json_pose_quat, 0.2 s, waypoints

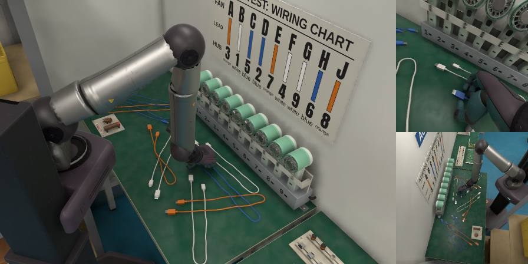R 380 -279 -3, 18 21 -96, 77 -64 0, 15, tips 17 25 107, 17 68 108, 6 43 74, -10 40 66, -22 39 60. Base. Camera -459 -472 901, 73 17 -66, 24 -97 1
{"arm": {"position": [0.380, -0.279, -0.003], "rotation": [0.059, -0.896, -0.422, -0.128], "gripper": 0.015, "thumb": [0.017, 0.025, 0.107], "index": [0.017, 0.068, 0.108], "middle": [0.006, 0.043, 0.074], "ring": [-0.010, 0.040, 0.066], "little": [-0.022, 0.039, 0.060]}, "base": [0.000, 0.000, 0.000]}

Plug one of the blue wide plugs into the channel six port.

{"arm": {"position": [0.380, -0.278, -0.004], "rotation": [0.058, -0.896, -0.422, -0.128], "gripper": 0.014, "thumb": [0.017, 0.028, 0.107], "index": [0.017, 0.066, 0.108], "middle": [0.006, 0.044, 0.075], "ring": [-0.010, 0.040, 0.067], "little": [-0.021, 0.039, 0.060]}}
